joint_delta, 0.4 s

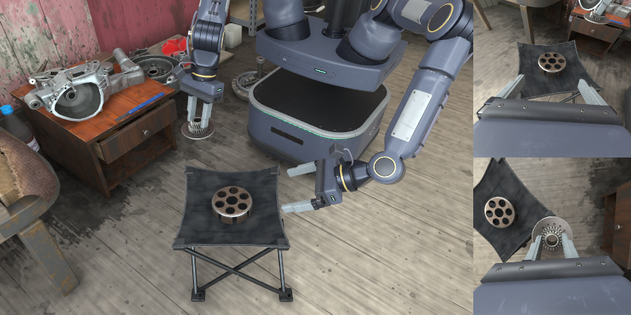R joints -18 57 -11 83 -26 32 31, 598 -93 202, 27 0 -96, 1 -100 0, 38. L joints 30 68 7 68 48 52 49, 618 220 147, 37 -78 -50, -91 -42 0, 110. Torso joints 88. Camera 1150 460 773, -59 -45 -68, -61 79 0

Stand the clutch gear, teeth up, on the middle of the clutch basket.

R483619563321499569418491 L500500500500500500499500
